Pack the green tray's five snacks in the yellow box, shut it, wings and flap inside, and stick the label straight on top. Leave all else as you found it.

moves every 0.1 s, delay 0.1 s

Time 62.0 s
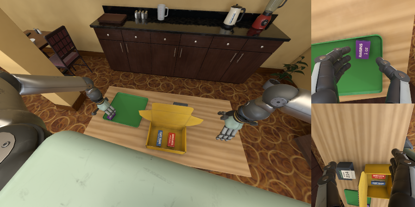C556 R594642305502599513484513402126t500425645i523574647m500574647r477574647e642553245 L406682350500600500411500545060t500540645i523463647m500462647r477462647e377559304 E516556

hold
L499510499t500498500i500501500m500501500r500501500
L498520499t500497500i500502500m500502500r500502500
L499522498t500499500i500501500m500501500
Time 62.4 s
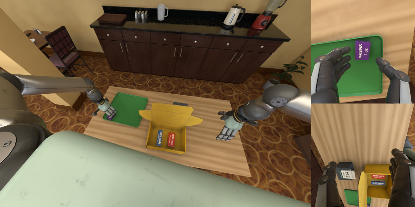C556 R594642306502599513484514402126t500425645i523574647m500574647r477574647e642553245 L405685350500600500411500545059t500539645i523463647m500463647r477462647e377559305 E516556

L500518499t500499500
L499516498
L500513498
L500507499
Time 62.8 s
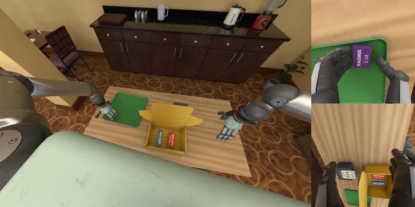C556 R594642305502599513484513402126t500425645i523574647m500574647r477574647e642553245 L405694349500600500411500545057t500538645i523464647m500463647r477464647e380564307 E516556

hold
hold
L500499499500499500500
hold
hold
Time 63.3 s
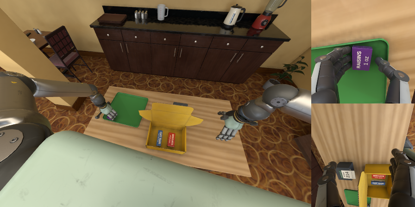C556 R594642305502599513484514402126t500425645i523574647m500574647r477574647e642553245 L405695349500600500411500545057t500538645i523464647m500463647r477464647e381565308 E516556

Lt500498500i500502500m500502500r500502500
Lt500495500i500505500m500505500r500506500
hold
Lt500495500i500505500m500505500r500506500
Lt500495500i500505500m500505500r500506499
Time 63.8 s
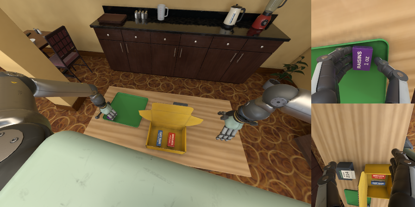C556 R594642306502599513484514402126t500425645i523574647m500574647r477574647e642553245 L405695349500600500410500544050t500535645i523467647m500467647r477468647e381565308 E516556

Lt500495500i500505500m500505500r500506499
Lt500495500i500505500m500505500r500506500
Lt500499500i500505500m500505500r500505500
Li500500499m500502500r500499500
Lt500492498i500503499m500503499r500503499
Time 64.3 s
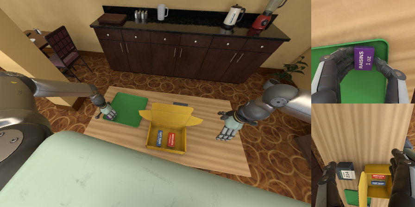C556 R594642306502599513484514402126t500425645i523574647m500574647r477574647e642553245 L405695349500600500410500544042t500532645i523472647m500473647r477474647e381565308 E516556

Lt500483496i500506498m500506498r500506498
Lt500478493i500510498m500509497r500510497
Lt500480494m500510497r500511497
Li500511498m500511497
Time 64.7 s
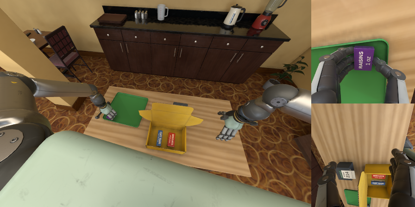C556 R594642305502599513484514402126t500425645i523574647m500574647r477574647e642553245 L405695349500600500410500544039t500529645i523472646m500473647r477474647e381565308 E516556

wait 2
L503484498
L508470495
L523468485501498500500
L538474475501496500500
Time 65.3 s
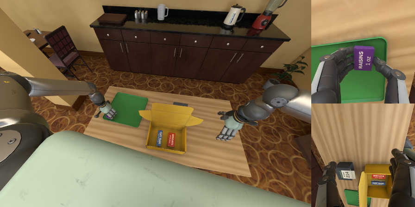C556 R594642305502599513484513402126t500425645i523574647m500574647r477574647e642553245 L407689349500600500410500544039t500529645i523472647m500473646r477474647e379562305 E516556

L548477470501495500500
L550480468500495500500
L551481468500495499500e511498513
L551482468500495499500
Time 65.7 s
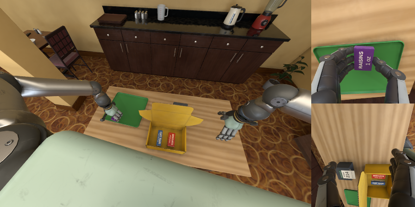C556 R594642306502599513484514402126t500425645i523574647m500574647r477574647e642553245 L425679337500600502408499538039t500529645i523472647m500473646r477474647e377560304 E516556

L551482468500495500500
L551482468500495500500
L551481468501495500500
L551482468501495500500e542502535
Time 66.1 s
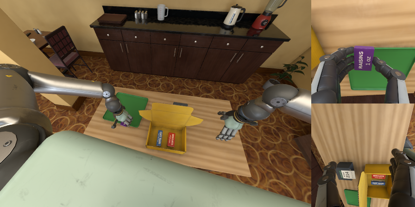C556 R594642306502599513484513402126t500425645i523574647m500574647r477574647e642553245 L448671324500600503405500531039t500529645i523472647m500473646r477474647e385561313 E516556

L553486471500494499500
L556489474500495499500
L557492478500496500500
L560495480500497500500e581500528
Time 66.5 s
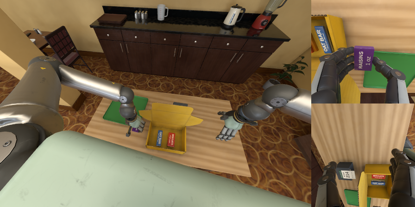C556 R594642306502599513484514402126t500425645i523574647m500574647r477574647e642553245 L471665312501600504403500524039t500529645i523472647m500473646r477474647e406563328 E516556

L560498483500497500500e582494521
L560500486e577496511
L561502487500498500500e576495503
L560503488500498500500e569496497
